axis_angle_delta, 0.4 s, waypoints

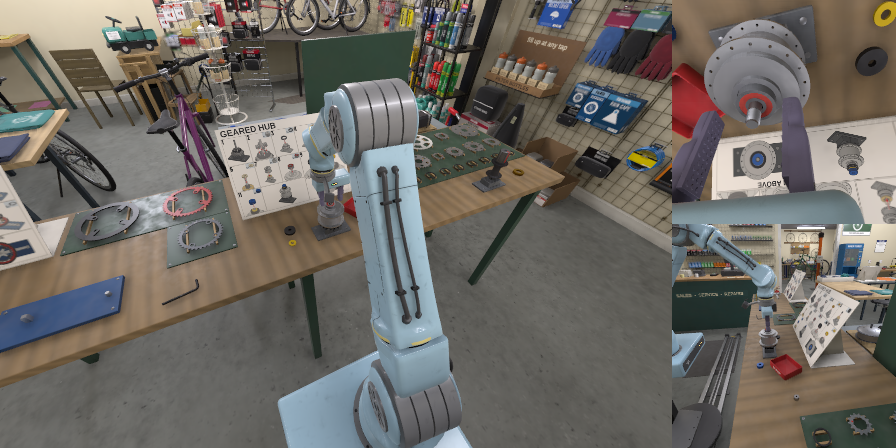R 580 -62 134, -1 1 -100, -1 100 1, 48. Camera 14 151 641, 65 -29 -71, -41 -91 0

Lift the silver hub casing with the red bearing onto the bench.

position: 0.0 0.0 -1.6
